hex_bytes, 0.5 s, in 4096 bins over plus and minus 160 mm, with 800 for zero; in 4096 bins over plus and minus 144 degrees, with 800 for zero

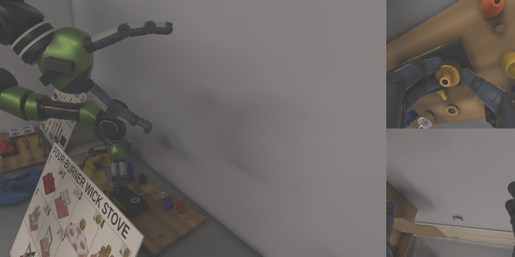R -61 92 422, 97 24 10, 24 -97 3, 126, tips 0 -75 146, 12 74 147, -12 74 147. L -227 503 777, 4 98 -20, -22 20 95, 18, tips 0 18 144, 12 -17 146, -12 -17 146. Base. Camera 562, 0 37 93, 100 0 0

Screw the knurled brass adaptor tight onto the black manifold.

8008008008008008000008008008008008008008008008007F87FD8027FE81F892F97800800800800800800800800800800800800
